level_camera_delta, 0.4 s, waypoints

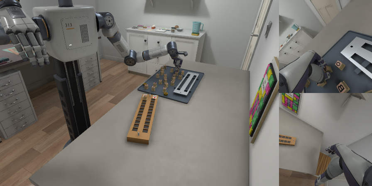R -311 172 511, 0 100 0, 73 0 -69, 96, tips 15 -12 123, 21 106 124, 4 106 125, -13 107 122, -28 104 102. L 314 545 1316, 0 100 0, -63 0 -77, 7, tips 15 -31 124, 15 -62 126, 6 -44 74, -10 -40 66, -22 -39 60. Base. Camera 1434, 0 50 86, 100 -1 0

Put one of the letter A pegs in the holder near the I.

R500500500 L500497500500500500493t501483494i502516494m500500497r500500497l501500497 B500500500
